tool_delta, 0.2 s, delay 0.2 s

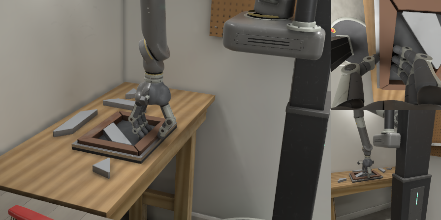R -25 597 1383, 0 100 1, -93 0 37, 34, tips 0 -30 175, 30 27 178, 0 27 178, -30 27 178. Camera 639, 1 35 94, 100 -3 0

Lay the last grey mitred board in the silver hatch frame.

R499500474500500500535t500482500i500518500m500518500r500518500
